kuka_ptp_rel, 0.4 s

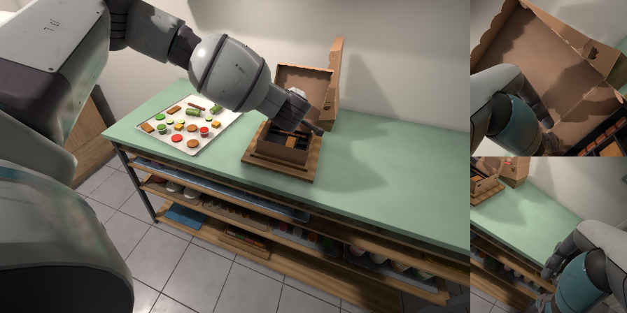R joints 149 81 -97 141 -96 70 -138, 522 -250 292, 1 0 -100, 93 38 1, 22, tips 21 36 153, 30 80 154, 6 79 154. L joints -39 127 49 113 22 -77 98, 815 380 116, 32 41 -85, -85 -27 -45, 1, tips 22 -43 153, 24 -73 155, 9 -55 93. Torso joints 367. Base. Head 44 44. Camera 216 57 541, 52 50 -69, 69 -72 0

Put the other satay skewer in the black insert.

R: PTP_REL {A1 0.20, A2 -0.10, A3 0.16, A4 -0.23, A5 0.30, A6 0.12, A7 -0.15}
L: PTP_REL {A1 6.77, A2 -12.86, A3 -1.09, A4 5.30, A5 5.46, A6 8.88, A7 -10.87}
L: GRIP(11.5)
L: SET_thumb({thumb_x 0.0, thumb_y 6.7, thumb_z 0.0})
L: SET_index({index_x -1.0, index_y -6.4, index_z 0.0})
SET_torso({t1 -2.6})
